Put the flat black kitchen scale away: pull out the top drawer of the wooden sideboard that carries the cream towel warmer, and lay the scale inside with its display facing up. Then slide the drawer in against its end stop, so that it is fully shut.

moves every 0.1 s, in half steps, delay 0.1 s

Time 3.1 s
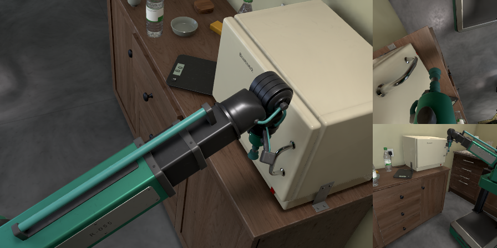C547 R547693409500600500403500477040e527654398

hold
R498502504500498498500
R492506512498498496500
R484514526496494492500
R476522540496490486500
R467530556494486480500
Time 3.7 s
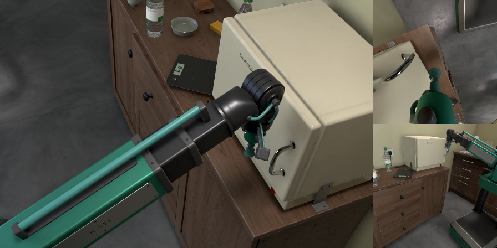C547 R544696414506600498404505472040e521656403

R457538573492484476500
R451542583490480472500
R451544583490480472500
R451544585490480470500
R451544585490480470500
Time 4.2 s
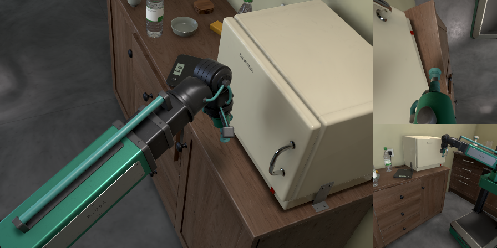C547 R532707436532594491414525455040e500668422

R451544585492478472500
R449546585492478472500
R451544583490480472500
R451544583490480472500
R449546587490478472500
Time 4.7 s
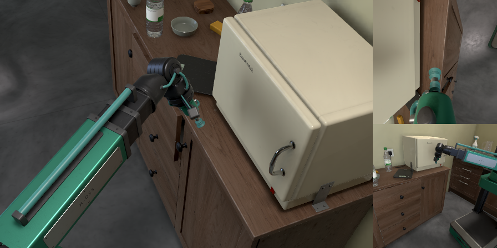C547 R518719458558581491434540437040e479683441

R449546587490478470500
R451544585490480470500
R451544587492480472500
R451544585492480472500
R449546585490478472500
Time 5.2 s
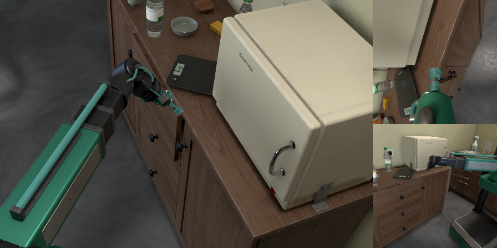C547 R505732482579562498460548422040e460701459

R451546585490478472500
R451546585490480472500
R451544585490480472500
R449544587490478470500
R449546587490478470500
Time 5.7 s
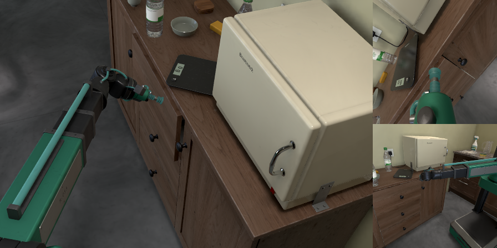C547 R492744505592539509489546412040e444721476

R451546585490480472500
R453544583490480472500
R451546585490478472500
R449544585490478472500
R451544585490480472500
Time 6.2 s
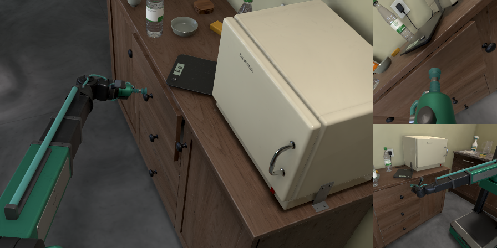C547 R478756528596515525518536409040e431742492

R457540575492482474500
R465532560492484478500
R475522542494488486500
R484514528496494490500
R492508514
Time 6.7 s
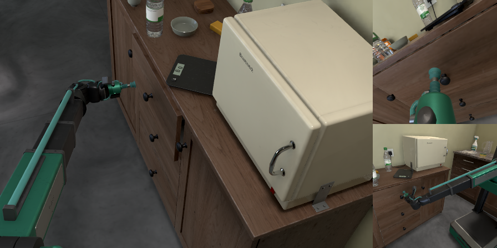C547 R470764543593500536534525410040e425755502

R498504506500498498500
R500500500
hold
R500500500500500500460
R504500502
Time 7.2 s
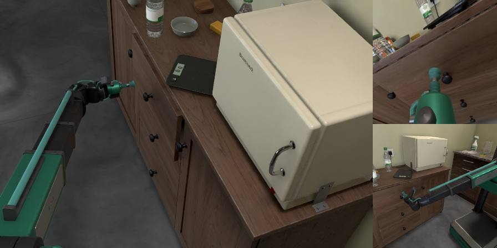C547 R470764543593500537535525410040e425756502

R512498504
R524498510
R538498514500498500500
R544498515
R540496516
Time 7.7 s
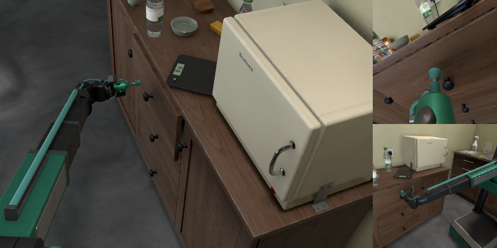C547 R477764546593500537536525410000e431756504

R534498514
R524500510
R518500508
R514500506
R510500504
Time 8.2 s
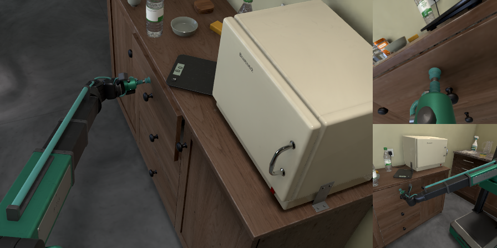C547 R484764549593500537536525410000e437756507

hold
hold
hold
R502500500
R504500502
R506500502
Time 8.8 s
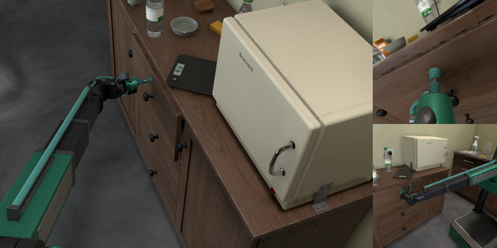C547 R485764549593500537536525410000e438756507

R504500502
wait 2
R496500500
R490500498
R476500492
R460500484
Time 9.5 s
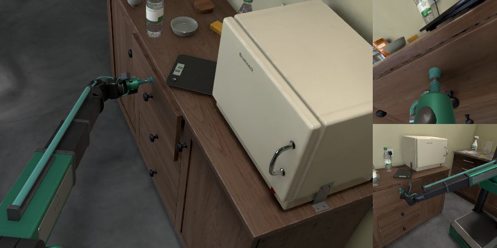C547 R484764549593500537536525410000e437755507

R446500479
R434500473
R422500469
R418498469
R418498467
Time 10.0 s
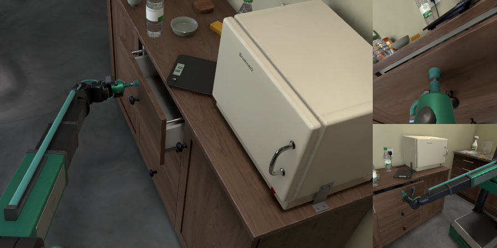C547 R468764542593500537536525410000e422755500

R418498467
R418498469
R416498467
R416498469
R418498469
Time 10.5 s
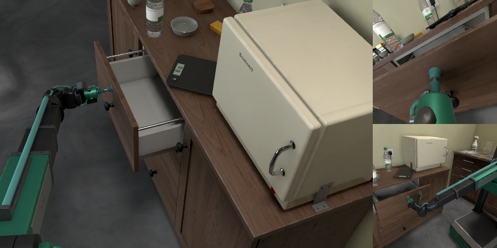C547 R447764533593500537536525410000e404755491

R422498471
R430498475
R442498481
R452498485
R466498490
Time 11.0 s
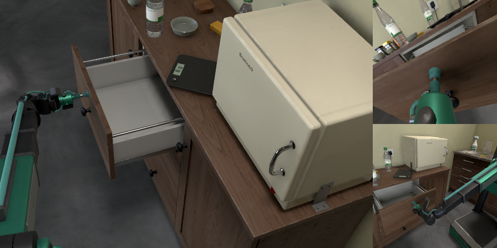C547 R430764526593500537536525410000e390755485

R478498496
R488498500
hold
hold
R494498502500500500530
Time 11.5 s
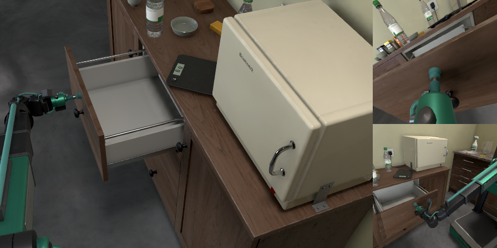C547 R427764525593500537536525410000e388755484

R492498502
R486498498
R478496494
R470488488498500504500
R466474486498500508500
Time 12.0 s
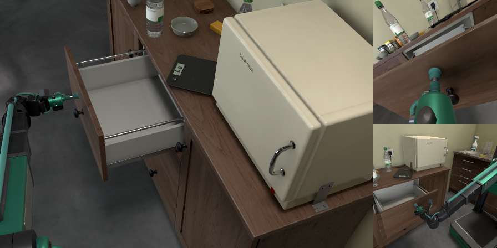C547 R423763524593500538536525410040e384753483

R476454488494500514500
R490438494492500518500
R504422498490500526500
R512414500486500530500
R528414498486500532500
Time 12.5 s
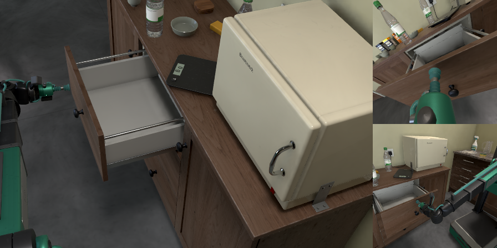C547 R420747522591519537532525409040e383729481

R546428493486500532500
R566444489486500532500
R582454485486500532500
R590464483488500530500
R590470483488500528500
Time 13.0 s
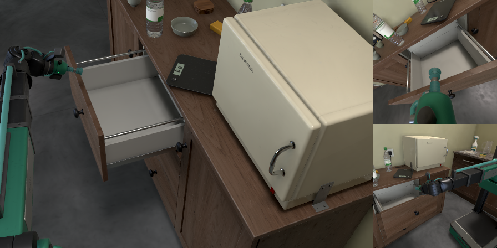C547 R436731519580550532525522406040e404704479

R576476485490500524500
R560482489492500520500
R540488494494500514500
R526492496496500508500
R512496498
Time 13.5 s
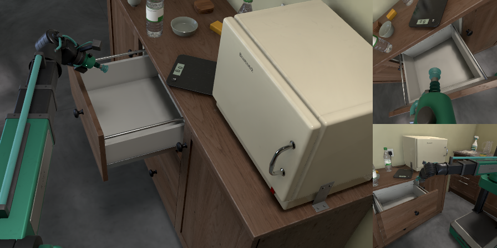C547 R452726516569567528521519404040e420694478

hold
hold
R508500502500500502500
R520500506498500506500
R540500512494500512500
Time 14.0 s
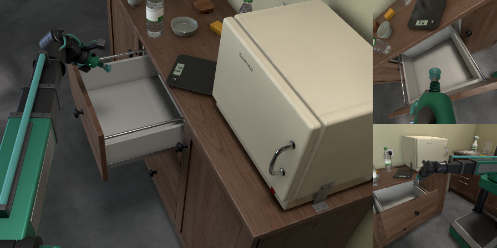C547 R454725516568568528521519404040e423693478

R560500515492500518500
R582500521490500524500
R594500525488500528500
R602500527488500530500
R604500527486500530500
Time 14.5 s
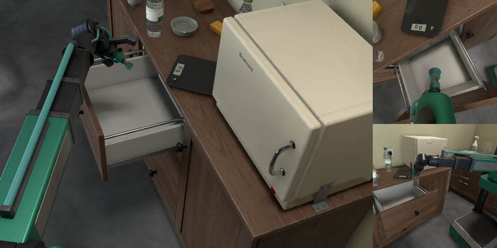C547 R474725521552582521517514403040e449687487

R606500527486500530500
R608500529486500532500
R608500529486500532500
R606498529486498530500
R602500527488500530500
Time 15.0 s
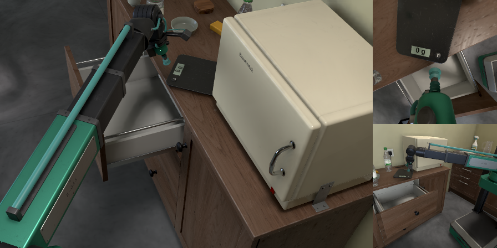C547 R503725528526596510514507401040e486681502

R600500525488500530500
R588500523488500526500
R568500517490500520500
R546500511494500512500
R530500508498500508500
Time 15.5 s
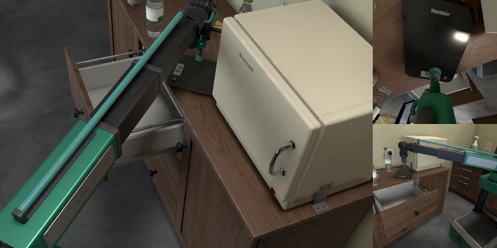C547 R526725534502600501514500401040e514679512

R514500504498500504500
hold
R498500500
hold
R500502500500500500460
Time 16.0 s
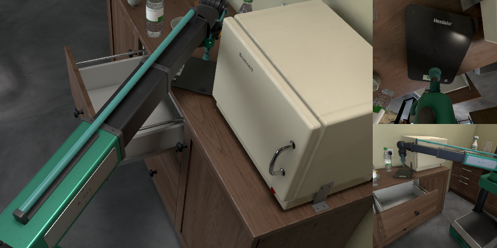C547 R529725535500600500514500401040e517680513

R500508500
R498518500
R498534500
R500548500
R500554500
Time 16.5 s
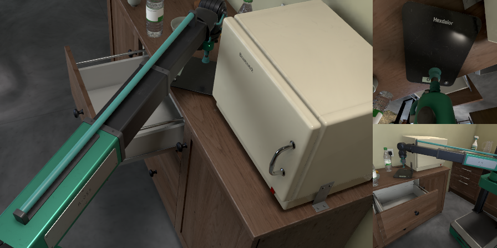C547 R528731535500600500514500401000e517686513

R500552498
R498542498
R500532500
R500524500
R500516500
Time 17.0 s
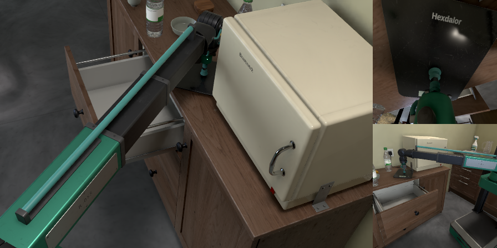C547 R528743535500600500514500401000e517695513

R500508500
R500508500500500500500
hold
hold
R500502500
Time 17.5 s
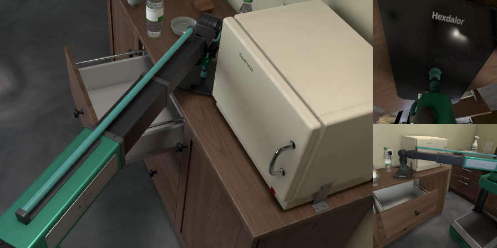C547 R528743535500600500514500401000e517695513

R500496500
R498484500
R496468502
R488456508
R482452514
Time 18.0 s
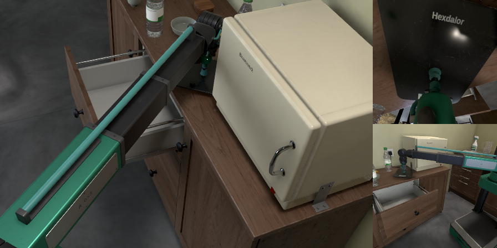C547 R528739535500600500514500401000e515691513

R482460516
R486468512
R490476508
R492484504
hold
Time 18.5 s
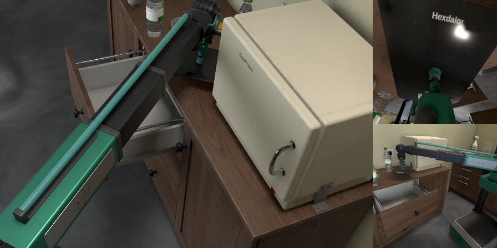C547 R524731538500600500514500401000e512684516

hold
hold
R492498500500502500500
R482496500500508500500
R468496498500514500500
